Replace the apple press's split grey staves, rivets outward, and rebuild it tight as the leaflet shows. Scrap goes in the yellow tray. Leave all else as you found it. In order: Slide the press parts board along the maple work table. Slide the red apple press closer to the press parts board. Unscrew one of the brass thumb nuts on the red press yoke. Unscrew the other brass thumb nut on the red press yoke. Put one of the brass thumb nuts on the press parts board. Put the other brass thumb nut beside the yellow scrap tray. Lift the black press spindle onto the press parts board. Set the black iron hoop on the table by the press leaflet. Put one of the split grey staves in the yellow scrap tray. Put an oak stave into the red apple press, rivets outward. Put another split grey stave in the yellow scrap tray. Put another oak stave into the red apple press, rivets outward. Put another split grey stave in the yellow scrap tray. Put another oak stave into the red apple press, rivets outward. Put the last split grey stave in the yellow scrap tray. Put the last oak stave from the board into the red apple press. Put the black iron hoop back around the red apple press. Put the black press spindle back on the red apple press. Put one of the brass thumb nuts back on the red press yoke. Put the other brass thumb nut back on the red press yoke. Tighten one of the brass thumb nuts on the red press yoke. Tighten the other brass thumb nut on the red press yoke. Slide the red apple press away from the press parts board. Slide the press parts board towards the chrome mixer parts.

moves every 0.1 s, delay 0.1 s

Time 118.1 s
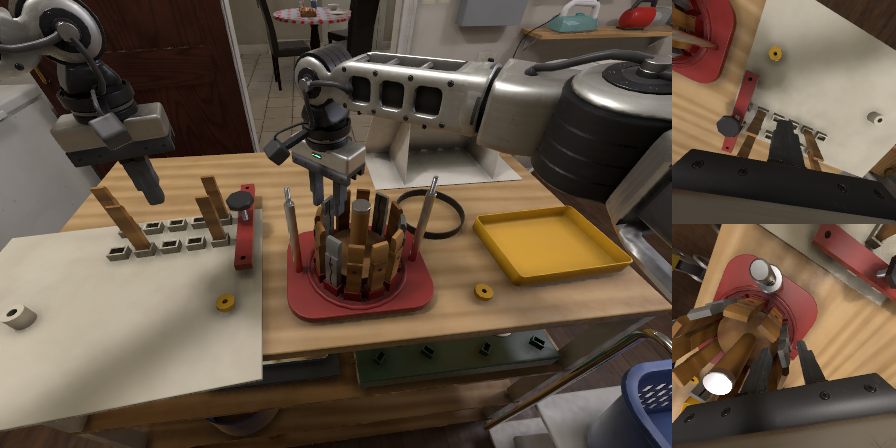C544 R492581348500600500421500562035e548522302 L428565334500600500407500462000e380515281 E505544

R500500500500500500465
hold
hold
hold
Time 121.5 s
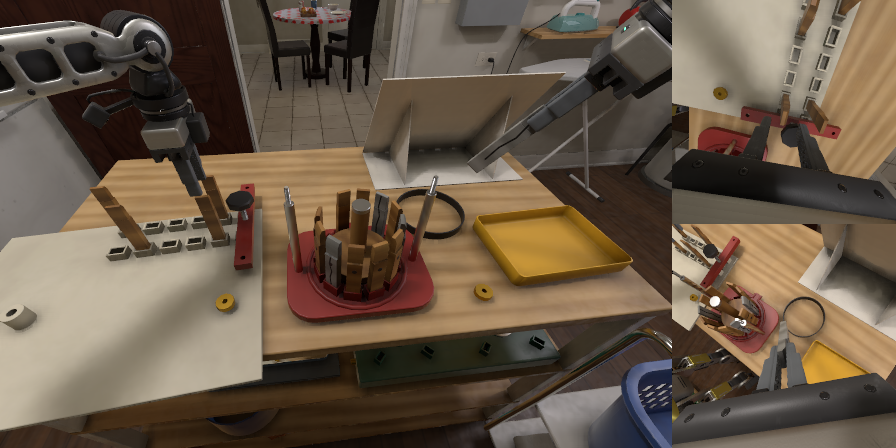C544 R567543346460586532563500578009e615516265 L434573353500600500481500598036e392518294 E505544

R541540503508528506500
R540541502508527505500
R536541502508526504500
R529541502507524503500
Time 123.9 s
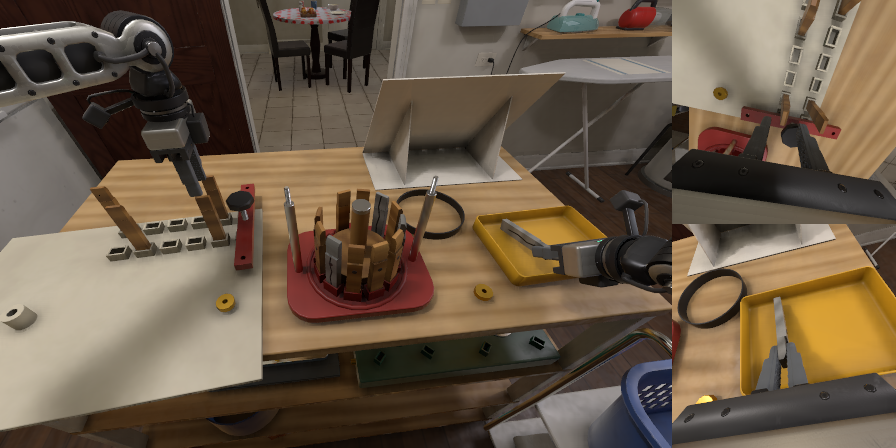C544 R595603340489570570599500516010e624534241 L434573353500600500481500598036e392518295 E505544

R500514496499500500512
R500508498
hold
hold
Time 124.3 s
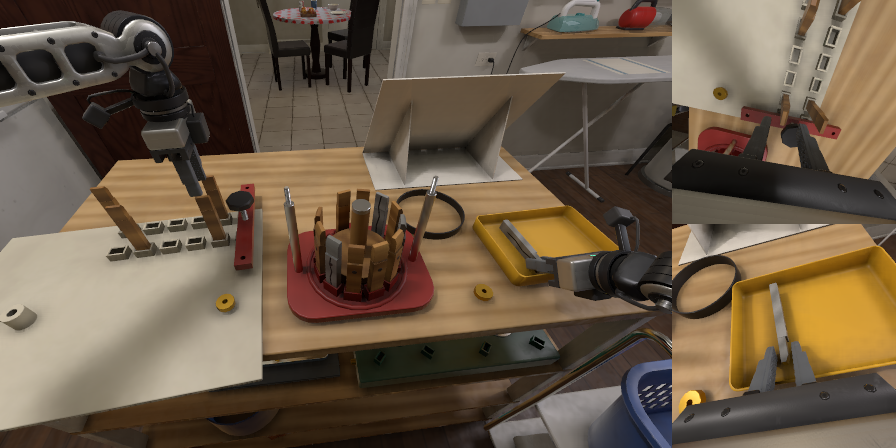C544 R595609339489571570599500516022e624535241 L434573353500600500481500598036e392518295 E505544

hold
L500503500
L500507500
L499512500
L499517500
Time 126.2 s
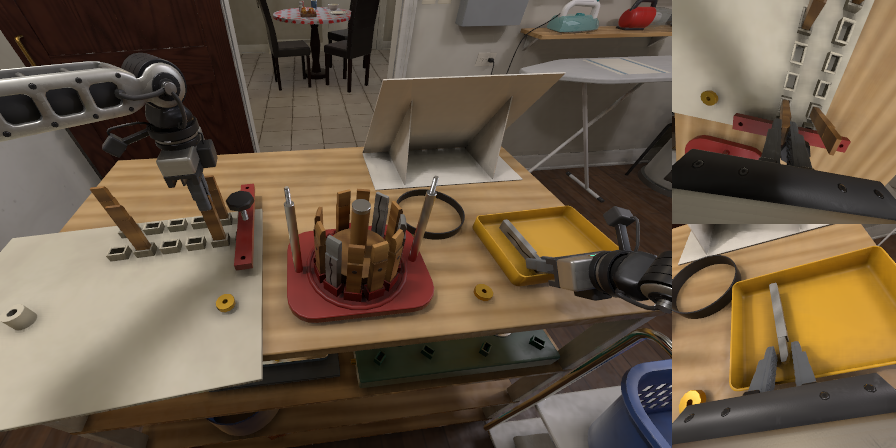C544 R595609339489571569599500516022e624535241 L434584353500600499480501598009e392523295 E505544

L500487500
L500479500
L500475500e500488498
L500477500e500489498
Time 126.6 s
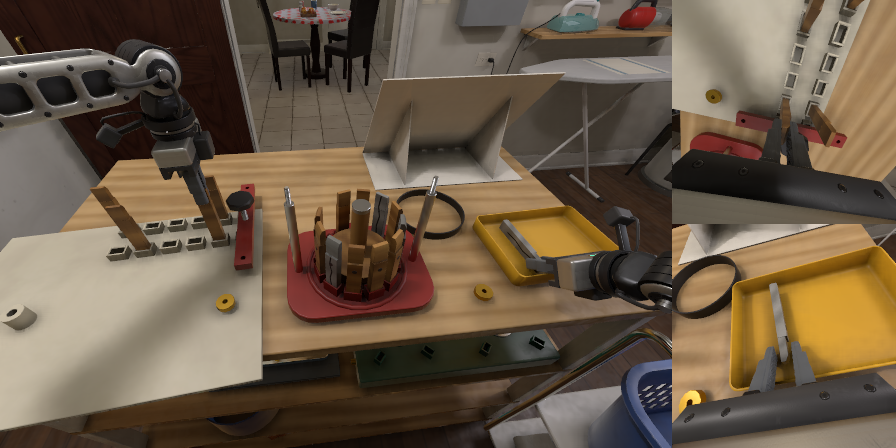C544 R595609339489571569599500516022e624535241 L434580353500600499480501598009e392521295 E505544

L500484500e500492498
L500492500
hold
hold
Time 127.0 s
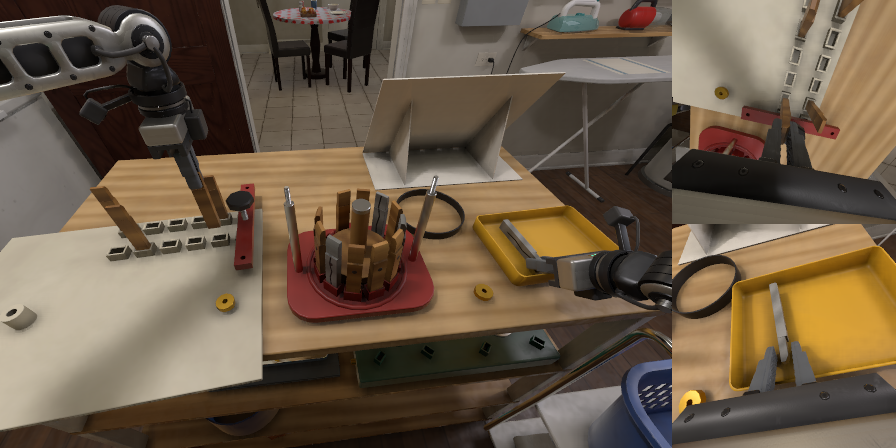C544 R595608339489571569599500516022e624535241 L434571353500600499480501598009e392517295 E505544

R501494497 L500492500500498500500
R502486494 L501483500500495500500
R502476489497501500500 L505471500500491500500
R502469485493501499500 L512464499500488500500
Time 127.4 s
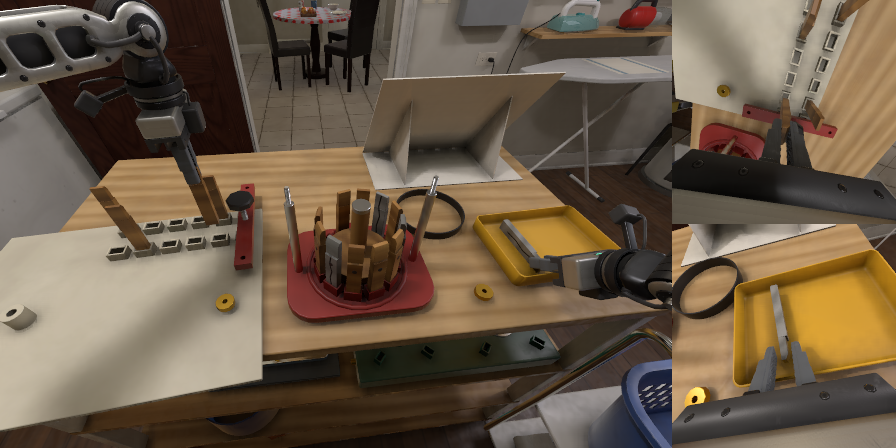C544 R595606337489571570599500516022e624534239 L434568353500600499477501597009e392516295 E505544

R499467486487500498500 L527467497500485500500
R495468490481500497500 L541475496500484500500
R489467495478499497500 L550481496500484501500
R486466498477499497500 L554484495500484500500
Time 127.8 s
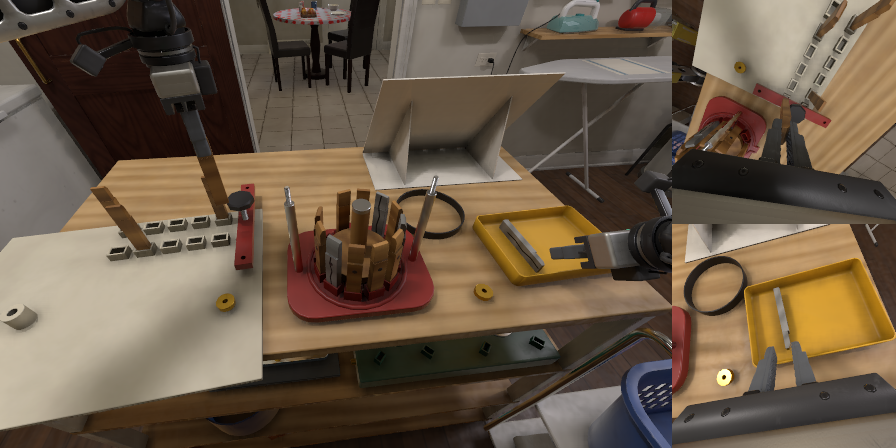C544 R595591332492583556599500515022e625530236 L445554352500600500456501590009e399510298 E505544

R486465499477500496500e491484542 L555484495500484500500e535484513
R486465500477500496500e487481544 L555484494500484500500
R486465500478500496500e483482545 L555487494500484500500
R487468500479500497500e481483541 L553491495500485500500
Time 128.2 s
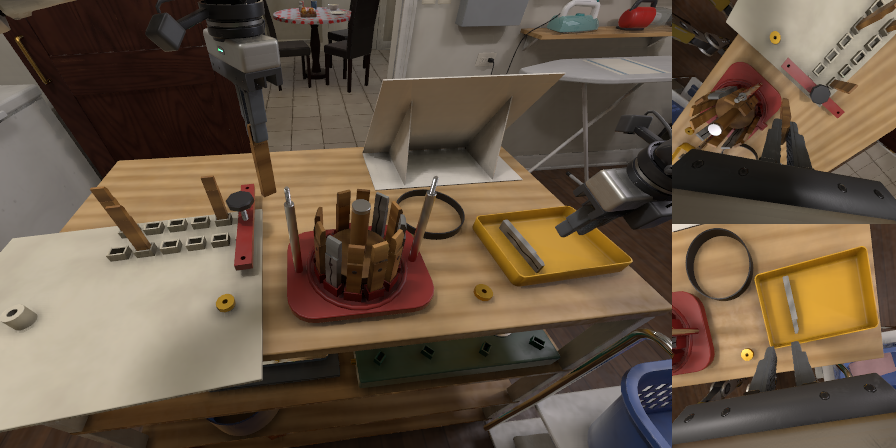C544 R589576331496597525599500515022e621524252 L469547350500600499436500577009e415503304 E505544

R490476500485500497500e484486530 L546496495501488500500
R494485500490500498500e489491518 L537503496501492500500
R497492499e494494509 L522511498500496499500
Re498498503 L509520499
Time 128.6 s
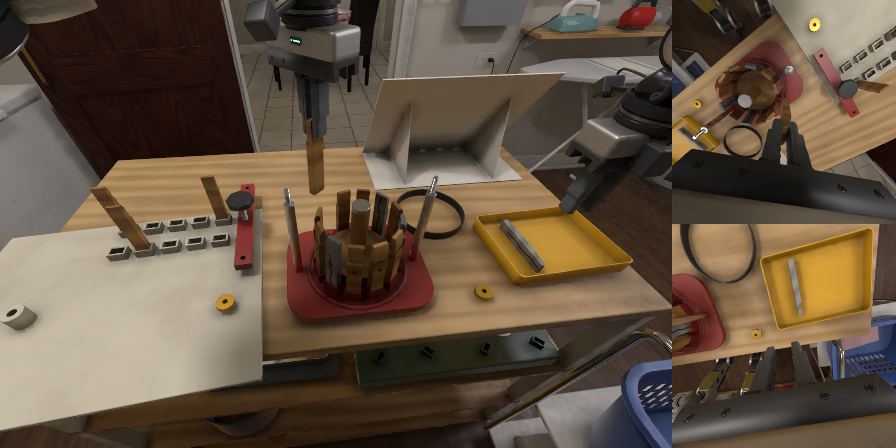C544 R584566331500600501599500515022e615519265 L489545347499600500423499564009e431500307 E505544

L502530499
R500500501500500500500 L500537500
L500540500
L500539500
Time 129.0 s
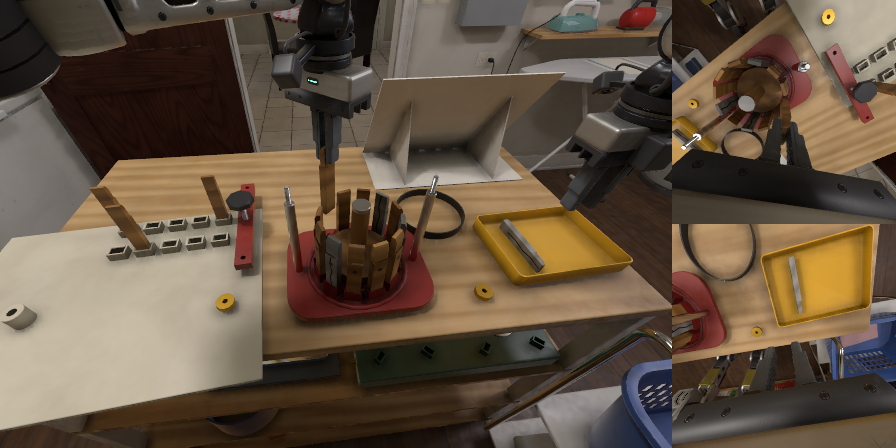C544 R584565331500600500599500515022e614518266 L492557347500600499422500563009e431506309 E505544

L500531500
L500521500
L500512500
L500506500
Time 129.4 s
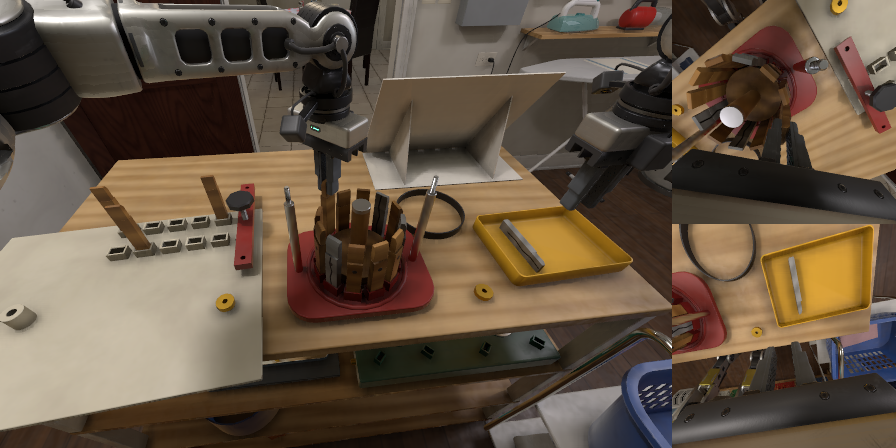C544 R584565331500600500599500515022e614518266 L492570347500600499422500563009e430512311 E505544

hold
hold
hold
L499501500501499500500
L499502500501498501500
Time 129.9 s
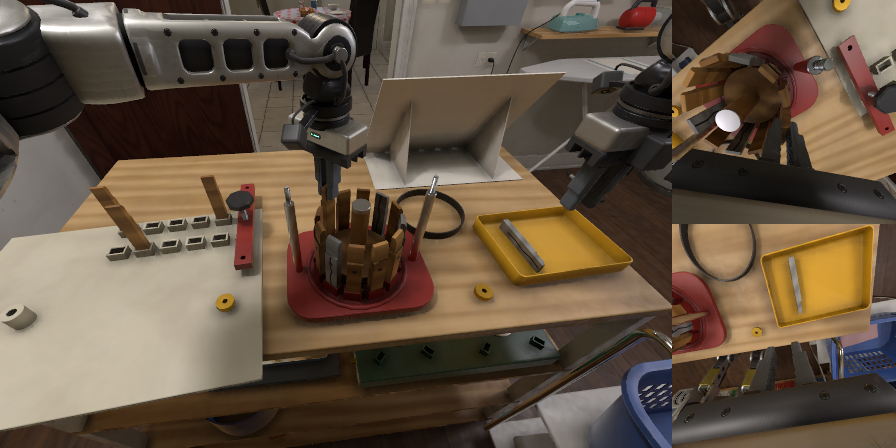C544 R584565331500600500599500515022e614518266 L492573347500600499422500563009e430513311 E505544

L499504500
L500506500
L500507500
L500506500
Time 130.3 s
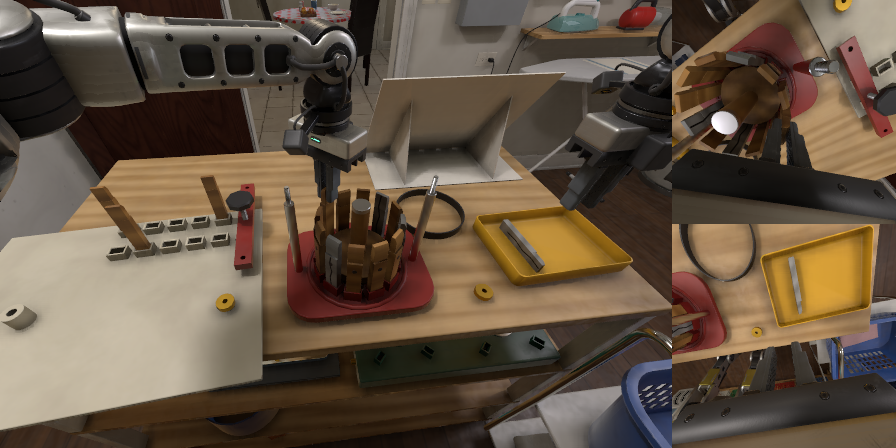C544 R584565331500600500599500515022e614518266 L492574347499600500421499561009e430514311 E505544

hold
hold
hold
L500506500
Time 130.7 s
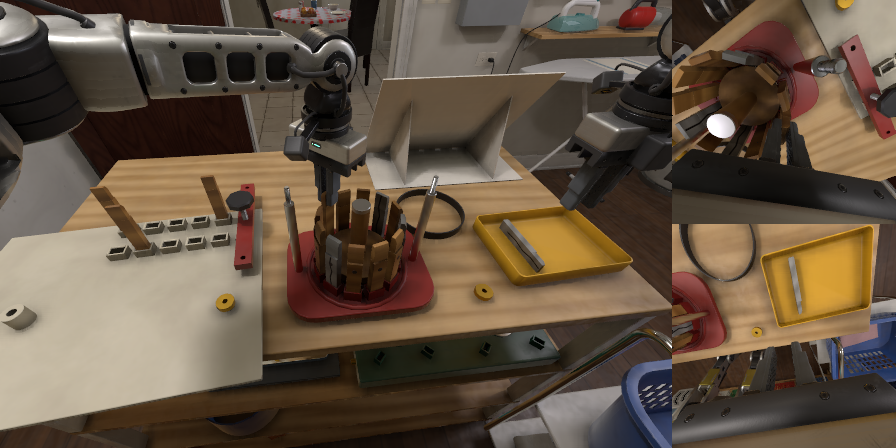C544 R584565331500600500599500515022e614518266 L492576347499600500421499561009e430514311 E505544

L500511500
L500512500
R498500500 L500509500500500500527
R492500499500498500500 L500505500
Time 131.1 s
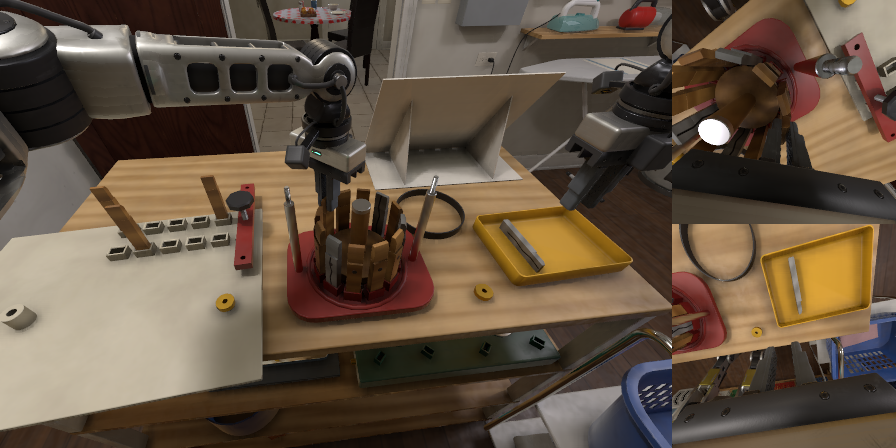C544 R584565331500600500599500515022e614518266 L492580347499600500421499561009e430516312 E505544

R482500498500495500503 L500500500
R468500497500492500500 L500491500
R456501496500490500500 L499482500
R449501495500488500500 L493473502500501500500
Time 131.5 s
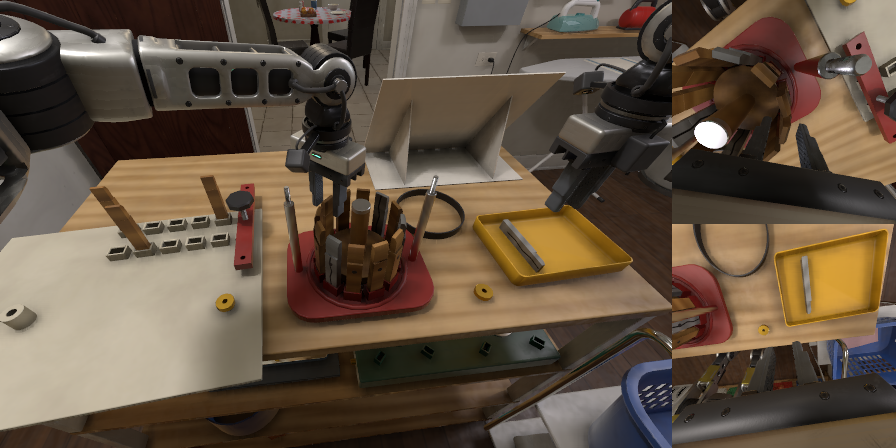C544 R579565330500600500598500520025e613518268 L492580347499600500421499561036e430516312 E505544

R446500495500487500504 L485469505500504500500
R445500495500487500500e478493524 L471477510500509500500
R445500495500487500500 L458489515500513500500
R446500496500486500500 L449496518500516500500
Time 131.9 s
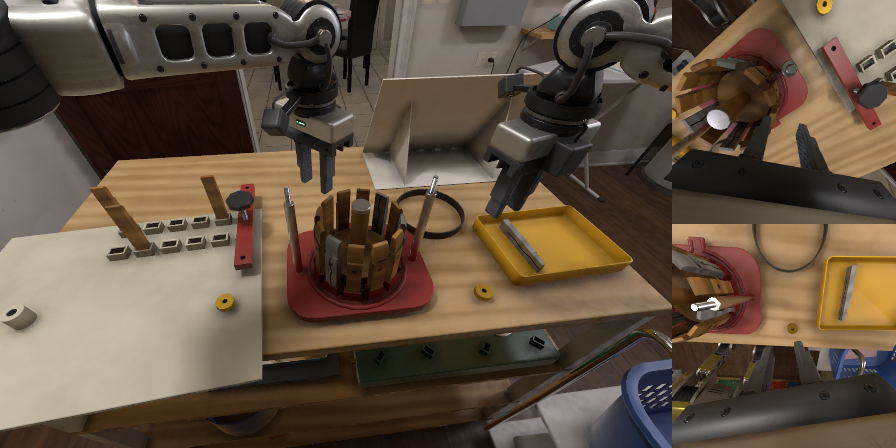C544 R553565328500600500591500540029e604516278 L485568350499600500426499567036e425511310 E505544

R446500495500486501504 L446499519499518500500
R446500495500487501500 L446500519499519500500e473502490
R446500495500487500500 L446500519500519500500
R446500495500487500500 L445500519500519500500
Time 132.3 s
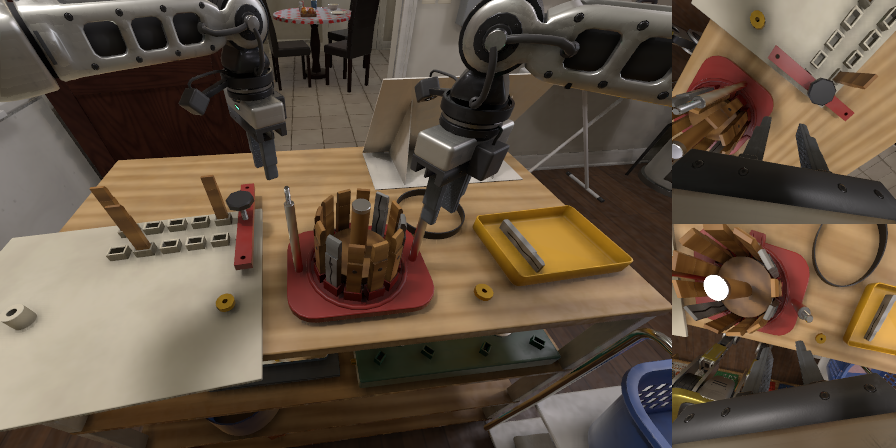C544 R529565326500600500581500558033e591514289 L462567358500600500446500584036e412513306 E505544

R446501496500487501503 L446501519500519500500
R448502496500488501500 L451503518500518500500
R453504496500489500500 L459506514500515500500
R466507497500491500500 L473509509500510501500
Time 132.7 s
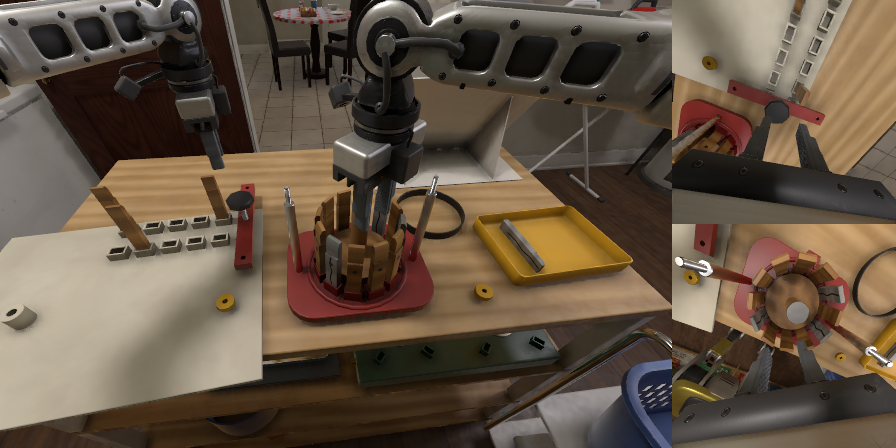C544 R505565324500600500568500573036e573514298 L438567366500600500471500596036e404515303 E505544

R480509498500495501500 L486511505501505501500
R492507499500498501500 L496509502
R498504500 L500505500
hold
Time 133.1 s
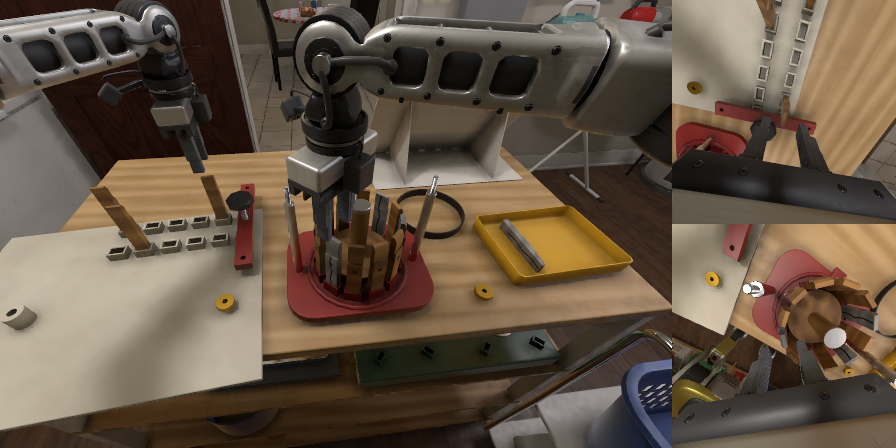C544 R495568323500600499561501579036e563515300 L430571369500600500480500598036e402518302 E505544

hold
hold
R500503500
R500507500
R500512500
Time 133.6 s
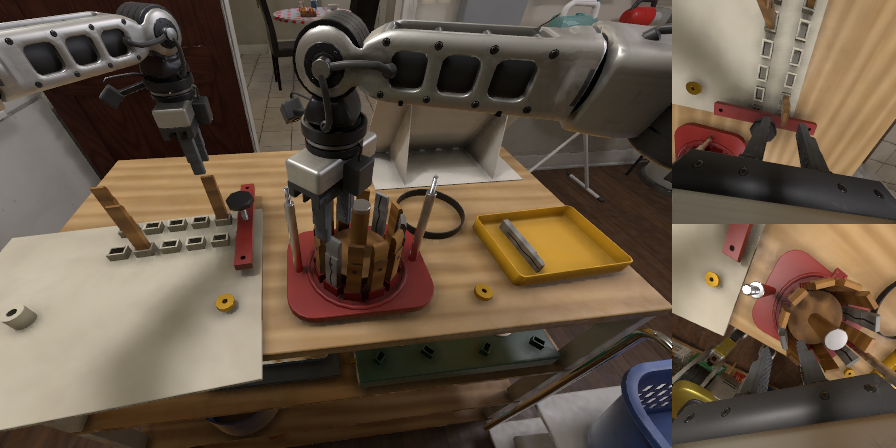C544 R495569323500600500561500579036e563516300 L431572369500600500480500598036e402518302 E505544

R500516500
R500519500
R500518500
R500514500
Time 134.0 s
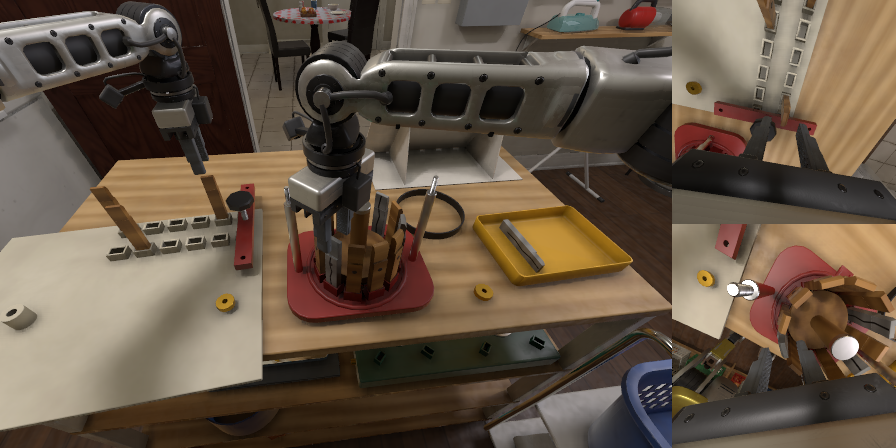C544 R495576323500600500561500579036e563519301 L431572369500600500480499598036e402518302 E505544

R499509500501501500500
hold
hold
hold
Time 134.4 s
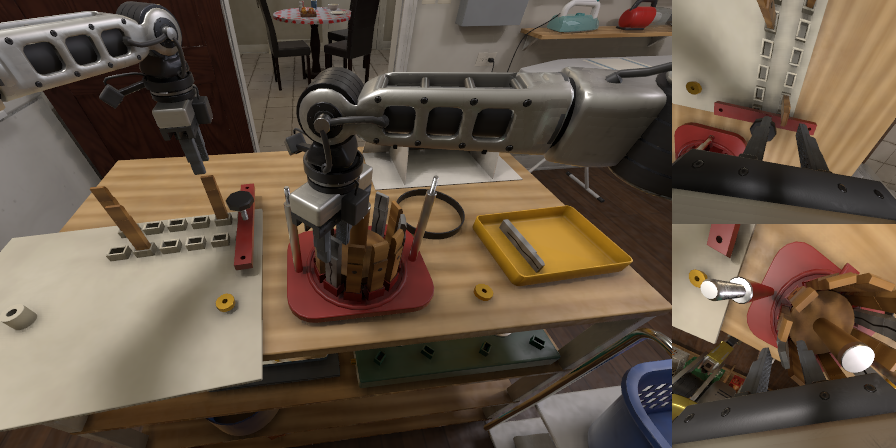C544 R494580323500600500562500578036e563521301 L431572369500600500480499598036e402518302 E505544

R501500500500500500464
hold
R500500500
hold
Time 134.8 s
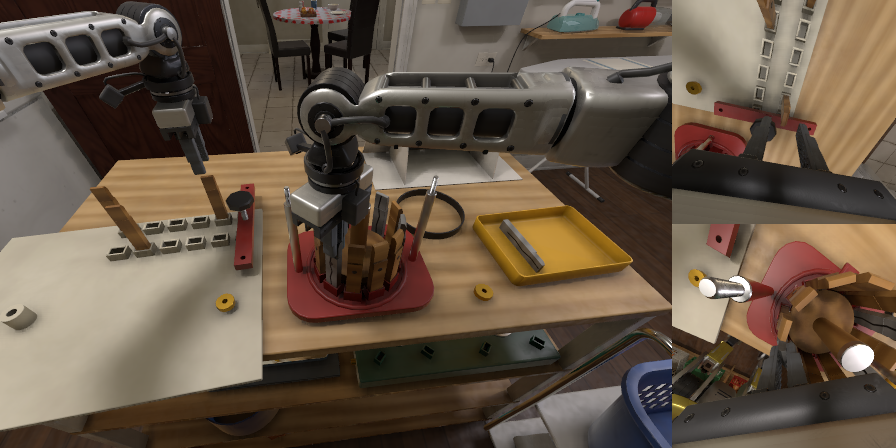C544 R495580323500600500562500578009e564521301 L431572369500600500480499598036e402518302 E505544

hold
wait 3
R500496500
R500490500
R500480500
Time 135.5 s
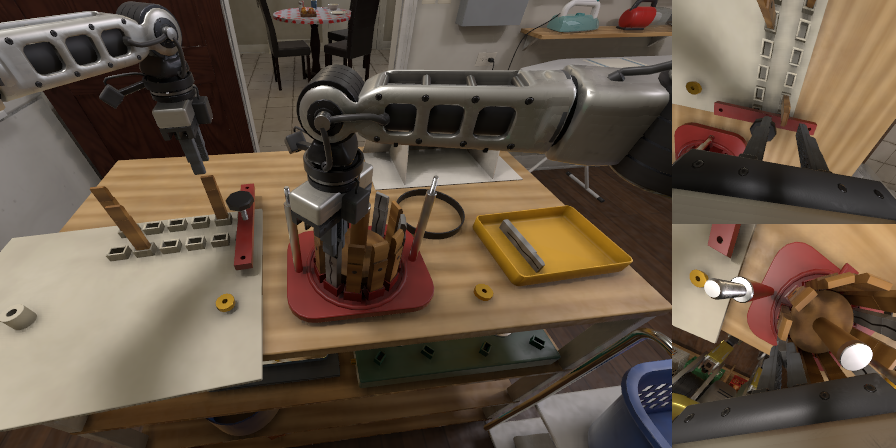C544 R495579323500600500562500578009e563521301 L431572369500600500480500598036e402518302 E505544

R500471500e499483498
R500461500e498478497
R500455500e496475496
R500451500
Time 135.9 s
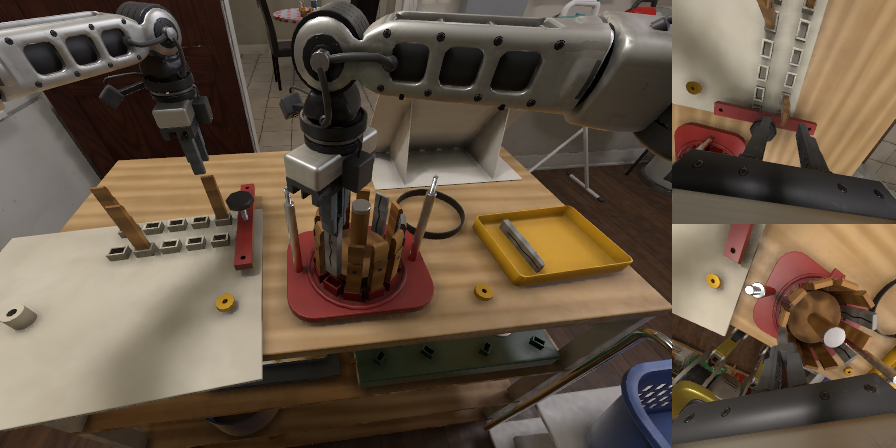C544 R495565323500600501562500578009e563514300 L431572369500600500480499598036e402518302 E505544

R501452500
R508461500
R518473499
R534486498
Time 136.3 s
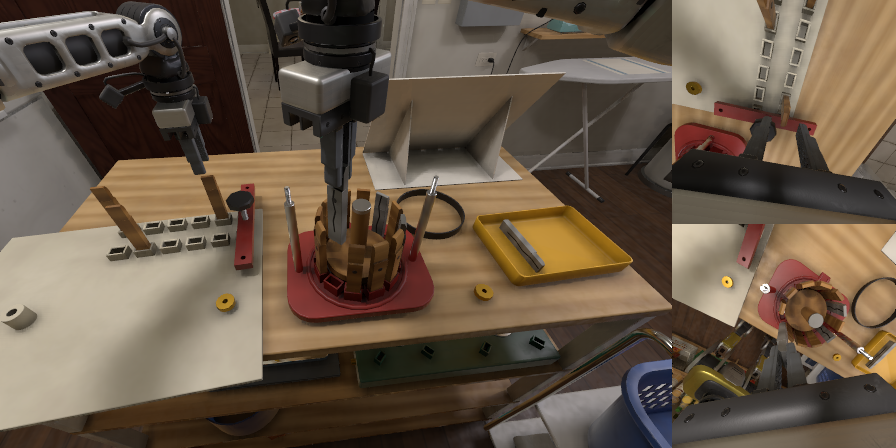C544 R497546323500600501562500578009e563504298 L431572369500600500480500598036e402518302 E505544

R547496497
R554499497
R557500497
R557503497
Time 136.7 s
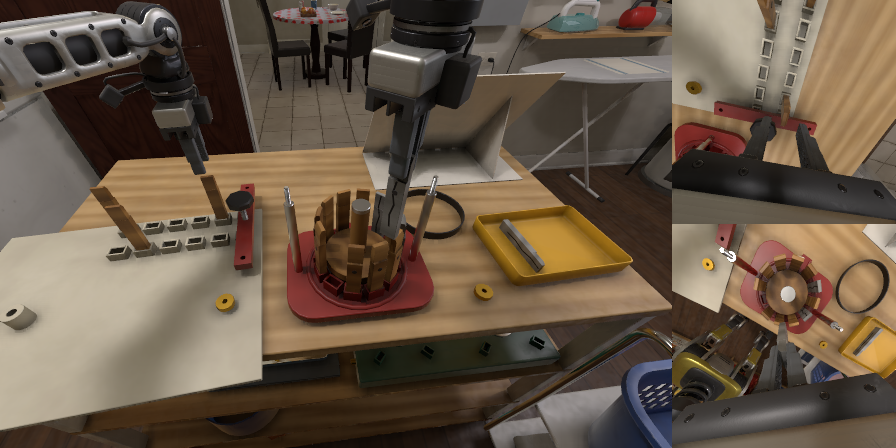C544 R518544322499600501562500578009e579504293 L431572369500600500480500598036e402518302 E505544

R557507497
R556510497
R556512498
R555513498
